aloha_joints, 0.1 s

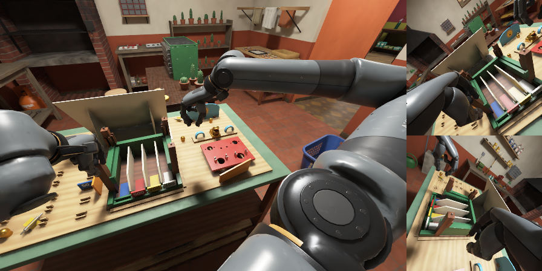R joints 90 118 -81 132 111 -49 -4, 485 -314 244, 4 -1 -100, 82 58 3, 13, tips 17 32 123, 25 62 125, 6 62 125, -13 41 66. L joints 79 59 -65 132 59 -76 70, 504 -4 225, 3 -2 -100, -92 39 -4, 21, tips 17 -28 124, 25 -66 125, 6 -66 124, -13 -40 67. Torso joints 629. Base. Head -39 40. Camera 116 -55 555, 60 -49 -64, -64 -77 0
[1.370, 1.031, -1.130, 2.296, 1.036, -1.327, 1.219, 0.22, 0.017, -0.028, 0.124, 0.025, -0.066, 0.125, 0.006, -0.066, 0.124, -0.013, -0.040, 0.067, 1.574, 2.059, -1.421, 2.306, 1.941, -0.849, -0.069, 0.14, 0.017, 0.032, 0.123, 0.025, 0.062, 0.125, 0.006, 0.062, 0.125, -0.013, 0.041, 0.066, 0.629, 0.000, 0.000, 0.000, -0.689, 0.690]

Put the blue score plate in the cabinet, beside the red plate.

[1.322, 1.128, -1.112, 2.241, 1.046, -1.229, 1.100, 0.23, 0.017, -0.028, 0.124, 0.025, -0.066, 0.124, 0.006, -0.066, 0.124, -0.013, -0.040, 0.067, 1.573, 2.057, -1.422, 2.300, 1.944, -0.851, -0.074, 0.15, 0.017, 0.032, 0.123, 0.025, 0.062, 0.124, 0.006, 0.062, 0.125, -0.013, 0.041, 0.067, 0.628, 0.000, 0.000, 0.000, -0.688, 0.691]
